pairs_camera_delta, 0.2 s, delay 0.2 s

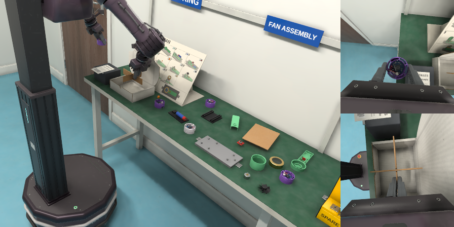R -187 -201 1644, -32 64 70, 72 -32 62, 2. L -413 -437 1799, 25 61 76, 69 44 -58, 53. Base. Camera 829, 9 -84 -53

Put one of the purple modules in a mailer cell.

R: position x=-7 y=+50 z=+30 rotation rx=-0.1 ry=+0.0 rz=+0.1 grip=-2 | L: position x=+0 y=+0 z=+0 grip=-9 | base forward=+0 left=+0 turn_left=+0.0
